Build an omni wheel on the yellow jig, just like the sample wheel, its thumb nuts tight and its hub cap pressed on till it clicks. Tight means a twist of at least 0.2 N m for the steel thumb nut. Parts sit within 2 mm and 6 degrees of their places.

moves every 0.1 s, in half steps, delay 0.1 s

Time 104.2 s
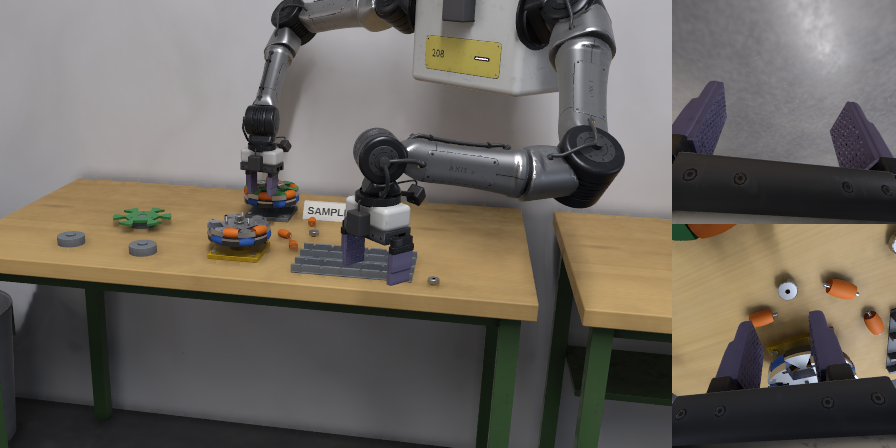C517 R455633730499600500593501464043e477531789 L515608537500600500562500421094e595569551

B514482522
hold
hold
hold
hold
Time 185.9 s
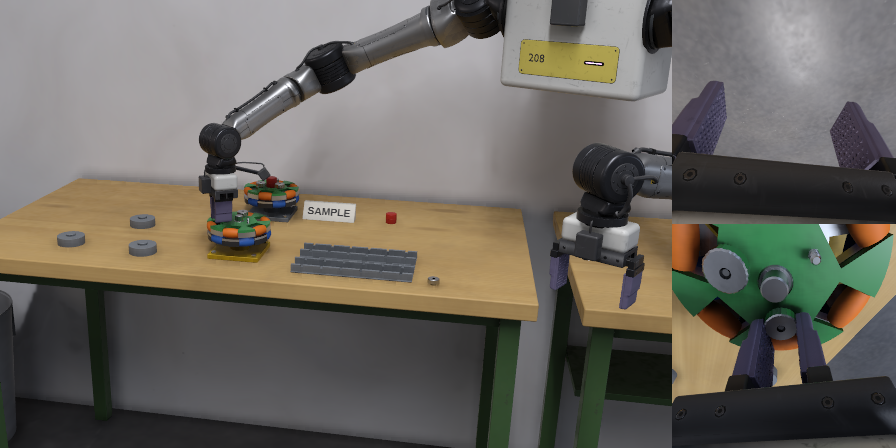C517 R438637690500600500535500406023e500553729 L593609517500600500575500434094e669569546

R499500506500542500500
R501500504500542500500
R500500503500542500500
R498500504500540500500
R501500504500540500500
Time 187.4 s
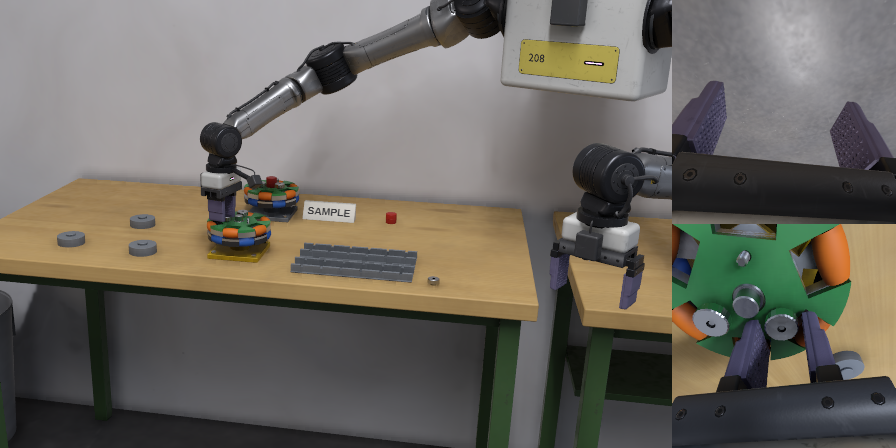C517 R438637692500600500457500410033e500554731 L593609517500600500575500434094e669569546

hold
R506482498500500500507
R518466494500498500500
R548466484500496500500
R580478470500496500500e505462546
R606492461500494500500
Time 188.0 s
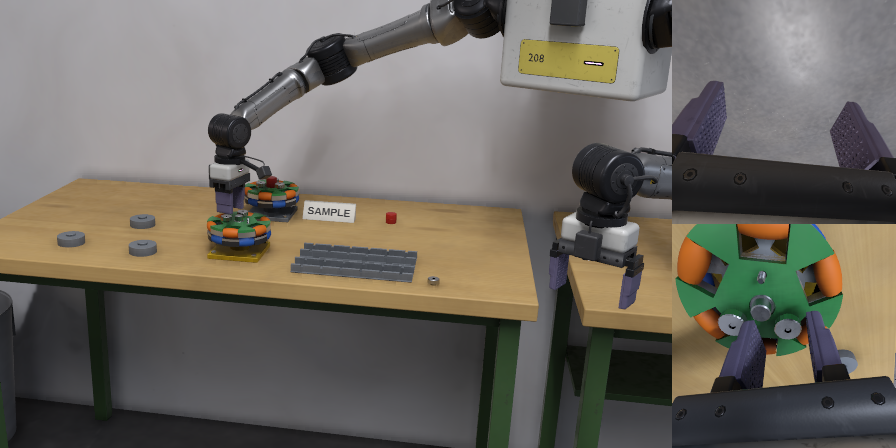C517 R446631690499600500459500409040e501549737 L593609517500600500575500434094e669569546

R615502456500492497500
R619510455500492497500
R621514454500494500500
R621518454500494500500
R619520455499492498500
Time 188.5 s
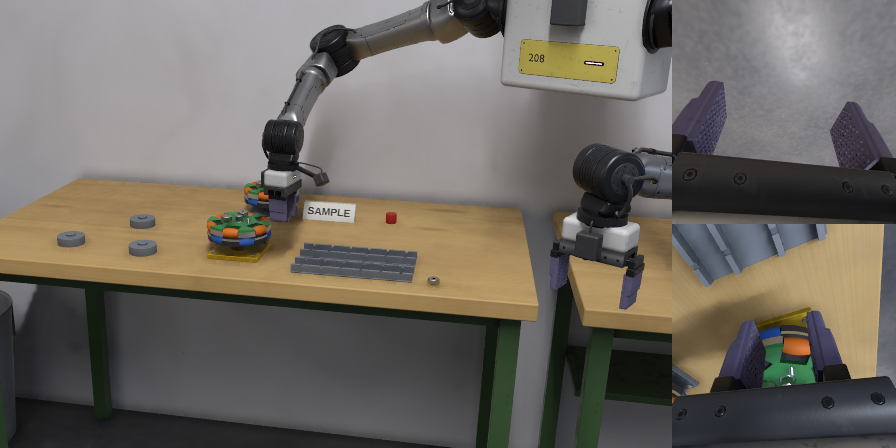C517 R477632678499600501465500406040e503545744 L593609517500600500575500434094e669569546

R618520454499492498500
R616520455499492498500
R619522455500492497500e507546472
R618522457500494500500e509552466
R615520453500494500500
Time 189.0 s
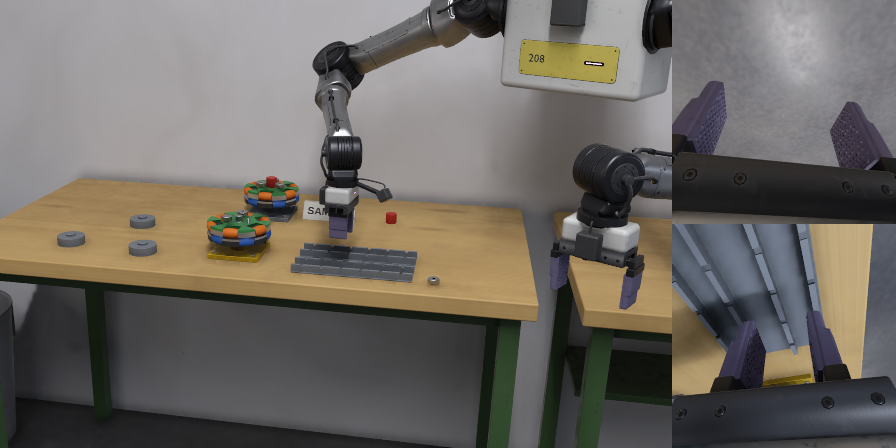C517 R510638666500600500472500404040e505555740 L593609517500600500575500434094e669569546

R616522455500492500500
R619522455500492500500
R618520457499494498500
R609516458499494498500e535564446
R600514463500494500500e535558446
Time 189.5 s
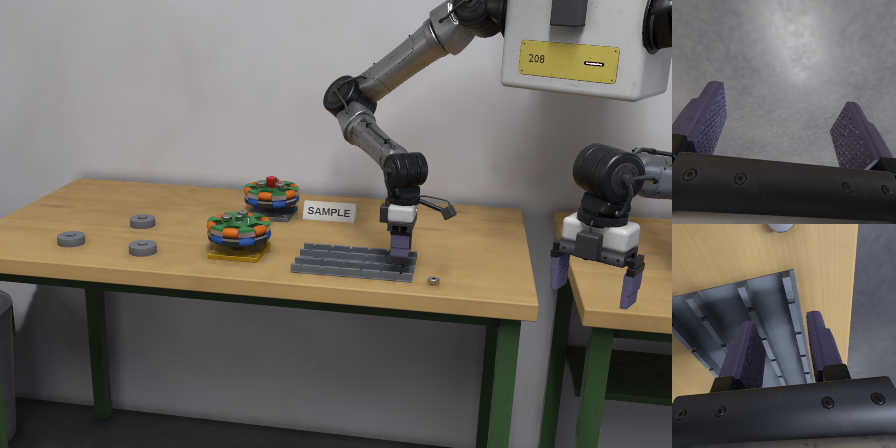C517 R542643654500600500478500402040e512574729 L593609517500600500575500434094e669569546

R580510470500494500500e532548456
R559508478e526534468
R530504490
R508502497
hold
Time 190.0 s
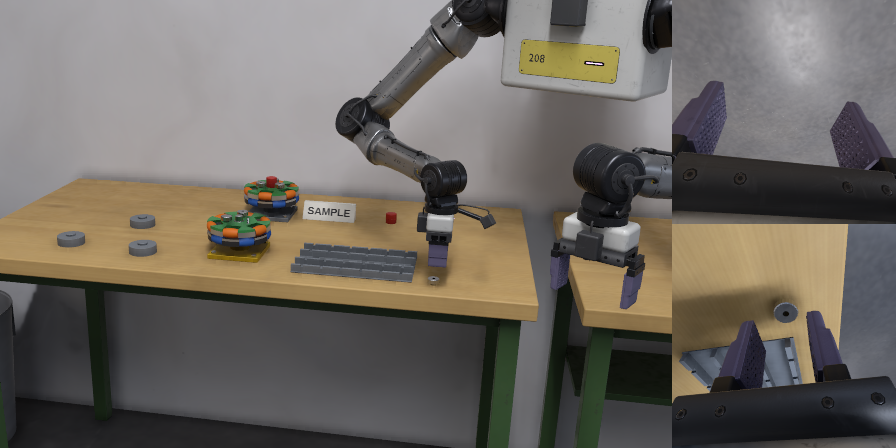C517 R558646648500600500481500402040e519585718 L593608517500600500575500434094e669569546

hold
R497520500
R494540499
R494544502
R496538501
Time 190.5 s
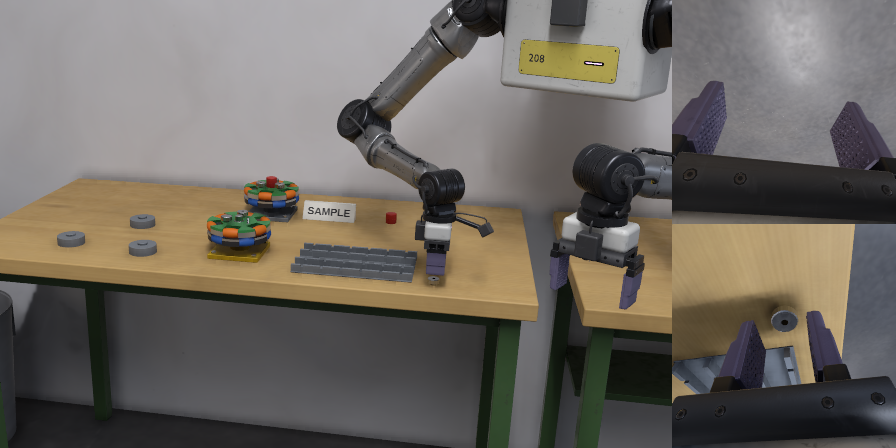C517 R557651648500600500481500402040e520586718 L593609517500600500575500434094e669569546

R497530500
R497522500
R498512501
hold
hold
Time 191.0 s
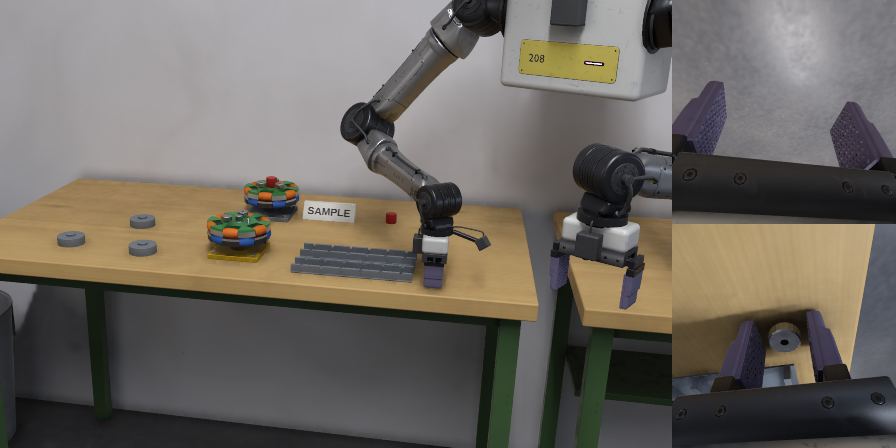C517 R556657648500600500481500402040e522587718 L593609517500600500575500434094e669569546

R500500500500500500471
hold
hold
hold
hold
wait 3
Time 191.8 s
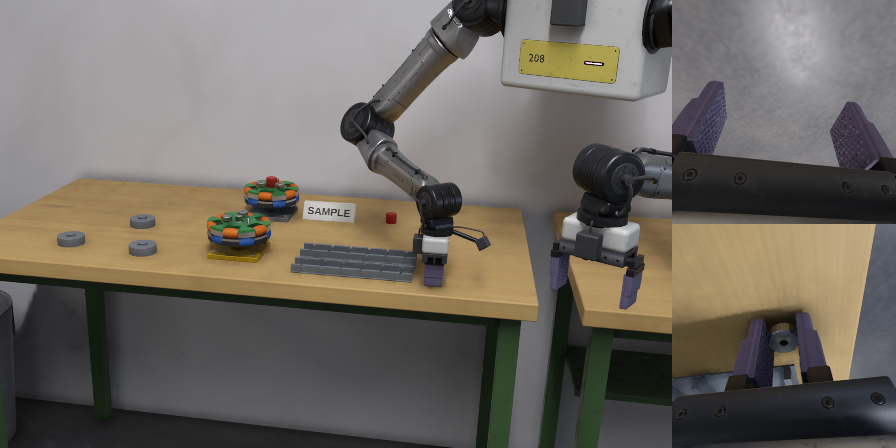C517 R556658648500600500481500402023e522587718 L593609517500600500575500434094e669569546

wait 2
R494484502
R483466508
R458458517500504500500e468466521
R434458525500510500500e460452533
R412462533500514500500e459442546
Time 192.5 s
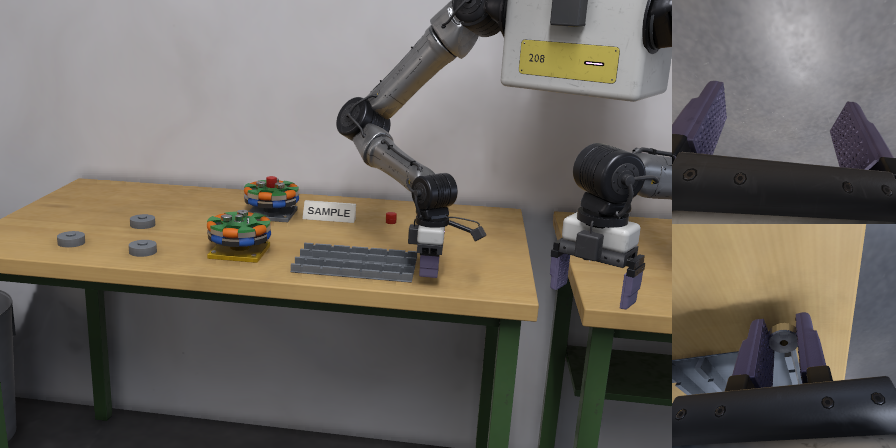C517 R552652650500600500480500402023e519583721 L593609517500600500575500434094e669569546

R400466540502514499500e463436550
R395470544500516500500e466432551
R394474542500516500500
R394478542500516500500
R392480543500516500500
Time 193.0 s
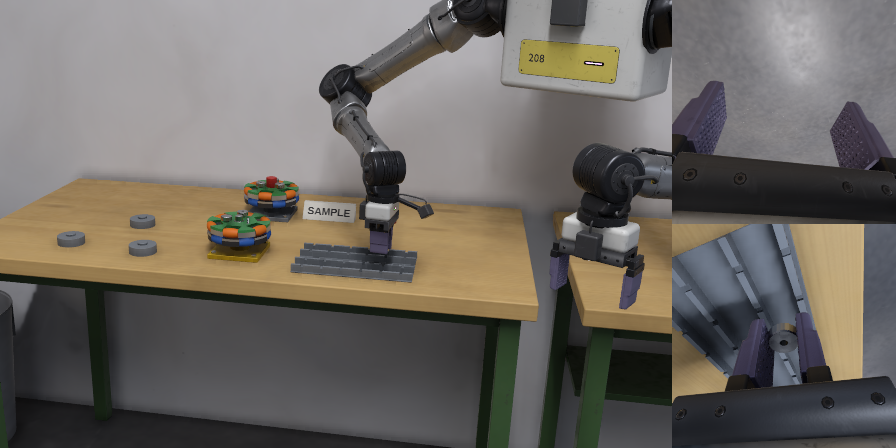C517 R525643660500600500466500406023e509566734 L593609517500600500575500434094e669569546

R392480543501516502500
R392482543501516502500
R392484543500516500500
R392484543500516500500
R391484542498516501500
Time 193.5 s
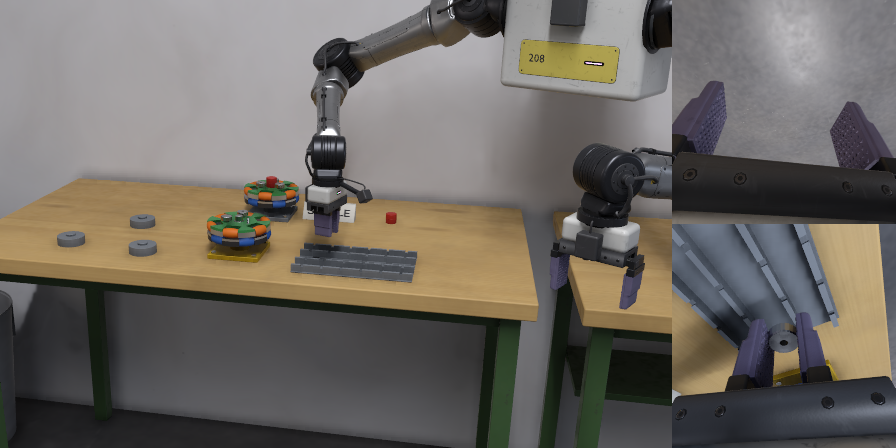C517 R496638672500600500452500412023e505552743 L593609517500600500575500434094e669569546

R392486543498516501500
R394488542500514500500
R398488541501514502500e491488492
R415488534501512502500
R432492526501510502500
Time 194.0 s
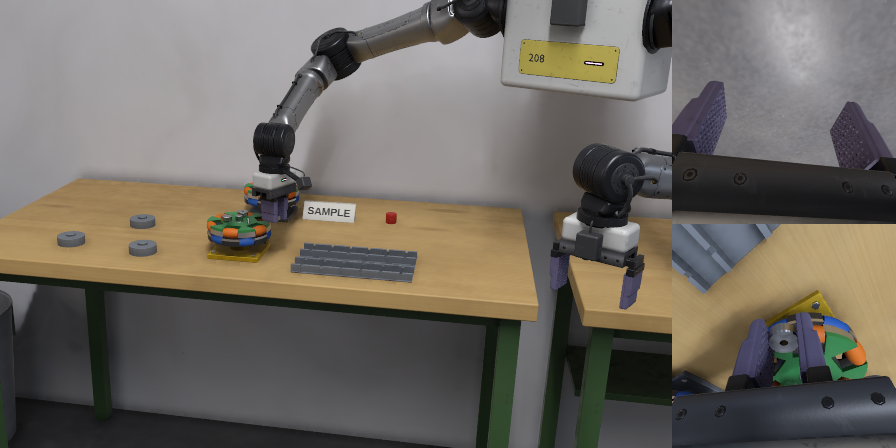C517 R466634684500600500440500420023e503547744 L593609517500600500575500434094e669568546

R450496520500508500500
R464496515500506500500
R482498509
hold
hold
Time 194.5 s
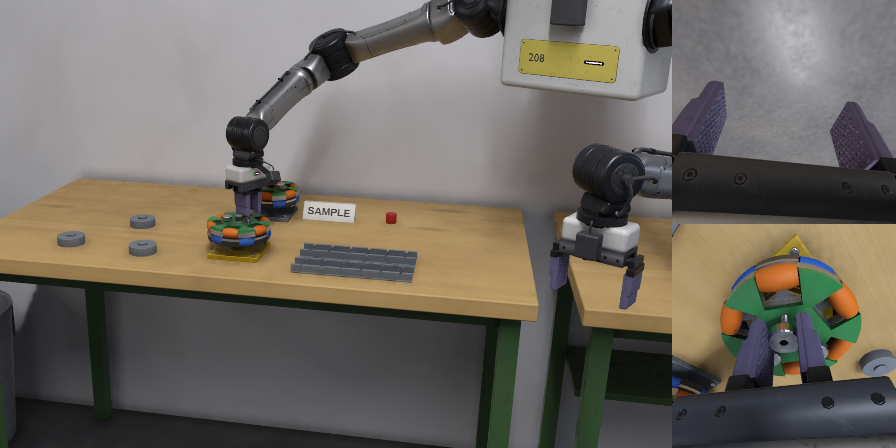C517 R454632689500600500435500424023e502547742 L593609517500600500575500434094e669568546

hold
hold
R500502500
R499506498
R499510498
R500512500
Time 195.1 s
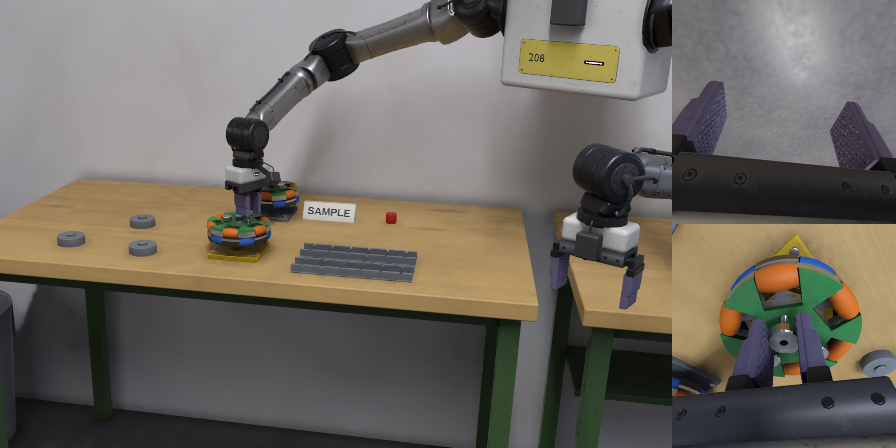C517 R454633689500600500435500424023e502548741 L593609517500600500575500434094e669568546

R501512502
R500510500
R500510500
R500512500
R500510500
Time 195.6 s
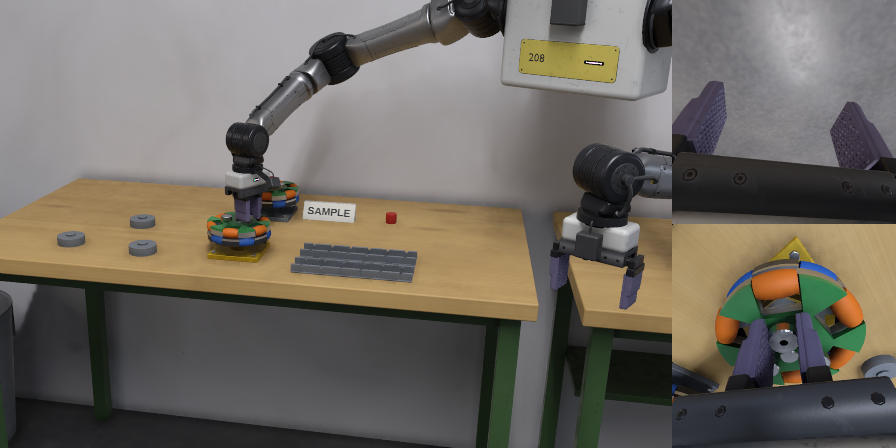C517 R454636689500600500435500424023e502549740 L593609517500600500575500434094e669568546

hold
hold
R500500500
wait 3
R500502500500500500510
R503502498500500500507
R520502493
R533500490
R506498511
